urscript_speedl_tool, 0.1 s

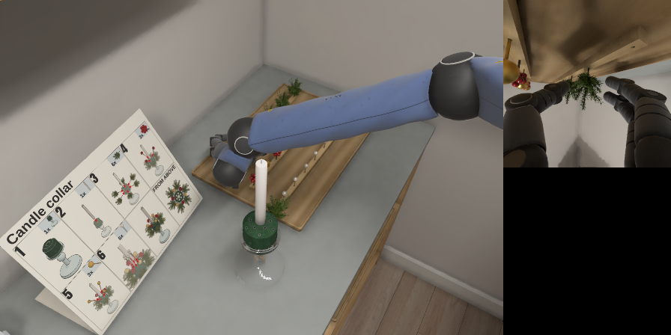R -38 836 877, 6 51 86, -100 -1 7, 62, tips 0 -43 176, 15 41 178, -15 42 178. Base. Camera 898, 0 73 68, 100 0 0

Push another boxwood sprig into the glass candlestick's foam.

speedl(in_tool([0.000, 0.000, 0.000, 0.00, 0.00, 0.00]), a=5)
rq_move(166)
set_thumb([0.000, 0.000, 0.000])
set_index([0.000, -0.009, 0.000])
set_middle([0.000, 0.000, 0.000])
set_base([0.000, 0.000, 0.00])
